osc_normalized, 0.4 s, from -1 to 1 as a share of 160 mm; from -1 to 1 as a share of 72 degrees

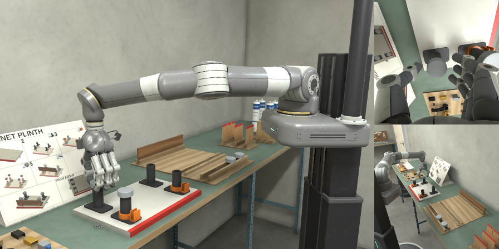R 751 65 111, -1 2 -100, -67 74 2, 78, tips 0 -49 176, 30 44 178, 0 52 178, -30 44 177. Base. Camera 512 1193 535, -6 -98 -20, -100 5 1

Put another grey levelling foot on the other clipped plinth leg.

[-0.001, -0.002, 0.015, 0.000, 0.000, 0.000, -0.15, 0.000, 0.000, 0.000, 0.000, 0.006, 0.002, 0.000, -0.023, 0.002, 0.000, 0.009, 0.003, 0.000, 0.000, 0.000]
